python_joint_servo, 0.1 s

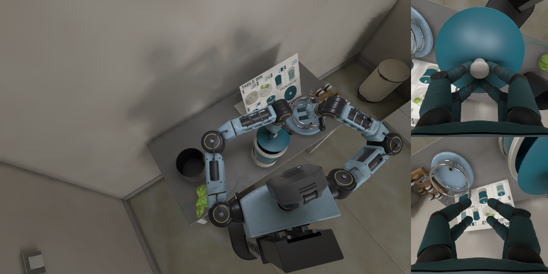R joints 74 70 -42 130 86 -105 -36, 424 -269 360, 42 0 -91, 0 100 0, 26, tips 19 -21 131, 19 21 131, -19 21 131, -19 -21 131. L joints 100 -2 -82 82 99 -100 31, 390 -98 303, 0 1 -100, -57 82 0, 17, tips 19 17 130, 19 -17 130, -19 -5 130, -19 6 130. Torso joints 669. Base. Camera 3 230 1313, 40 -1 -91, -22 -97 -9
right.servo_j([1.292, 1.226, -0.725, 2.269, 1.496, -1.837, -0.635])
right.gripper.move(0.026)
right.move_thumb(0.019, -0.021, 0.131)
right.move_index(0.019, 0.021, 0.131)
right.move_middle(-0.019, 0.021, 0.131)
right.move_ring(-0.019, -0.021, 0.131)
left.servo_j([1.752, -0.034, -1.424, 1.439, 1.730, -1.737, 0.532])
left.gripper.move(0.017)
left.move_thumb(0.019, 0.017, 0.130)
left.move_index(0.019, -0.017, 0.130)
left.move_middle(-0.019, -0.005, 0.130)
left.move_ring(-0.019, 0.006, 0.130)
torso.move(0.669)
base.move(0.000, 0.000, 0.000)

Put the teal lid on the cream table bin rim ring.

right.servo_j([1.291, 1.227, -0.725, 2.269, 1.497, -1.836, -0.636])
right.gripper.move(0.027)
right.move_index(0.019, 0.022, 0.131)
left.servo_j([1.723, -0.008, -1.439, 1.486, 1.709, -1.703, 0.547])
left.gripper.move(0.003)
left.move_thumb(0.019, 0.006, 0.126)
left.move_index(0.019, 0.002, 0.122)
left.move_middle(-0.019, 0.011, 0.121)
left.move_ring(-0.019, -0.010, 0.121)
